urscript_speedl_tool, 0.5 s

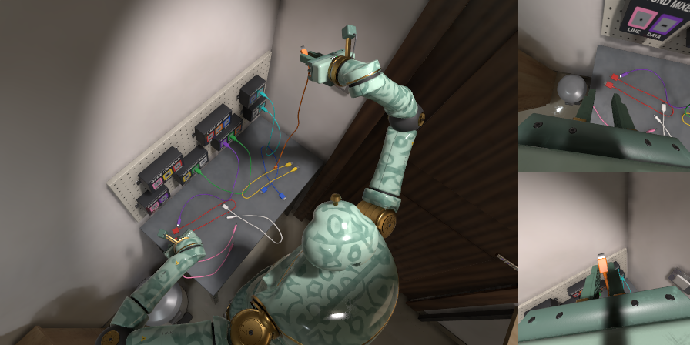R 196 577 652, -44 46 78, 87 0 49, 15. L -179 1111 270, -37 87 33, 66 -1 75, 30. Base. Camera 2103, 10 89 45, 99 -11 0

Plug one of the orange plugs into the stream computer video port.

speedl(in_tool([-0.080, -0.112, -0.044, 0.03, -0.12, -0.03]), a=5) # right
rq_move(255) # right
speedl(in_tool([0.000, 0.000, 0.000, 0.00, 0.00, 0.00]), a=5) # left
rq_move(186) # left
set_base([0.000, 0.000, 0.000])
